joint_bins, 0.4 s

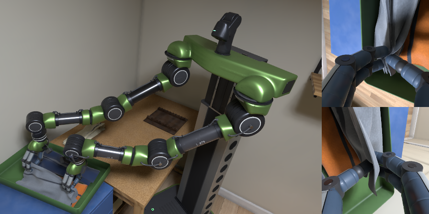R joints 10 57 37 -2 -96 -42, 819 -294 91, 51 32 -80, 67 43 60, 0, tips 0 -10 143, 12 0 145, -12 2 145. L joints -30 49 51 12 -102 62, 699 -98 85, 46 19 -87, -73 -47 -49, 0, tips 0 24 143, 12 9 142, -12 8 143. Torso joints 564. Base. Camera 794 575 939, -54 -66 -52, -82 56 13

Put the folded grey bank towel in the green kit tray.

131 120 135 122 122 125 0 128 128 128 128 128 128 128 128 128 125 125 128 134 129 133 0 128 128 128 128 128 128 128 128 128 128 128 128 128
